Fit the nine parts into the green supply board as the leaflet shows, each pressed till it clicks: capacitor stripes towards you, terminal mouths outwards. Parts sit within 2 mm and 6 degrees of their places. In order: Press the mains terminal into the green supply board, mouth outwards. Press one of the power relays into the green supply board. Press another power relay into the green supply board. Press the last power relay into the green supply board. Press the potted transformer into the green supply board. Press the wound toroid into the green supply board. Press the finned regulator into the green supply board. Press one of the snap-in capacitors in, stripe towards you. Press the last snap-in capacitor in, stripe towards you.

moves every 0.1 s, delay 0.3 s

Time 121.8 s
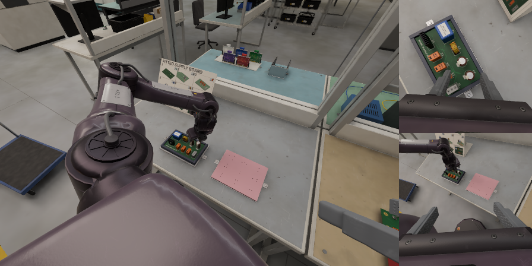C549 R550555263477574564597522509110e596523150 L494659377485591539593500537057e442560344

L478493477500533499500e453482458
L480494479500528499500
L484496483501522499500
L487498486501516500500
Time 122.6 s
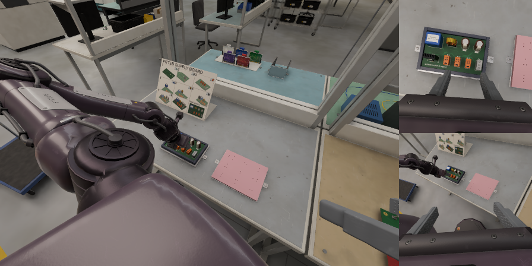C549 R551555263477574564597522509110e596523150 L479653363520590538588501453057e407546317

hold
L499499498
hold
hold
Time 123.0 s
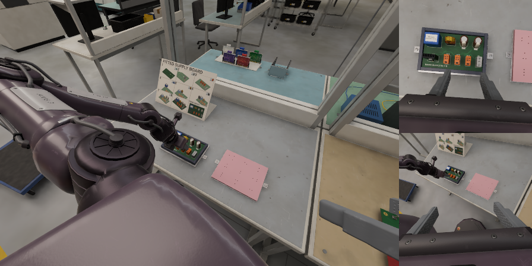C549 R551555263477574564597522509110e596523150 L478653361521591537586501449057e405544315

L500499499
hold
hold
hold
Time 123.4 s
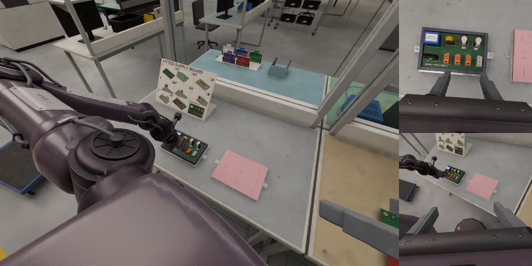C549 R551555263477574564597522509110e596523150 L477653361521591537586500449057e405544314

hold
hold
hold
hold
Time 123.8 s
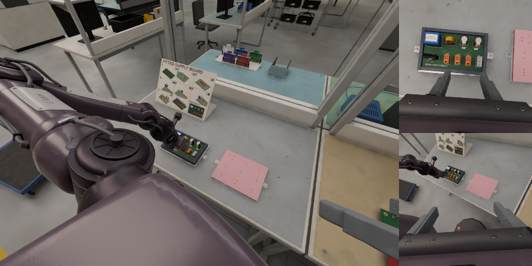C549 R551555263477574564597522509110e596523150 L477653361521591537586500449057e405544315

hold
hold
hold
hold
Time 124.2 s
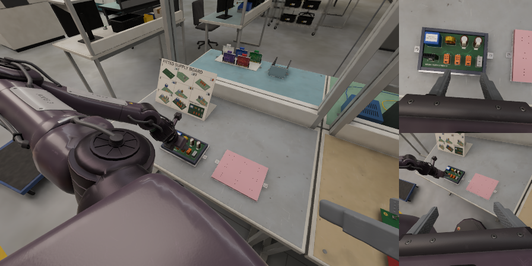C549 R551555263477574564597522509110e596523150 L477653361521591537586500449057e405544315

done
